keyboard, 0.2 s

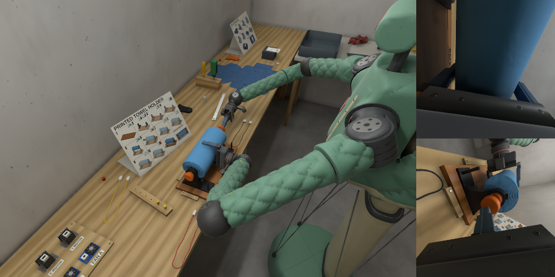R 80 989 1211, -39 34 -85, -14 -94 -31, 0. L -23 980 995, -92 0 40, 0 -100 1, 110. Base. Camera 1098, 0 67 75, 100 1 0

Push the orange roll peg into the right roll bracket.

R> a2 r1 s6 L> f1
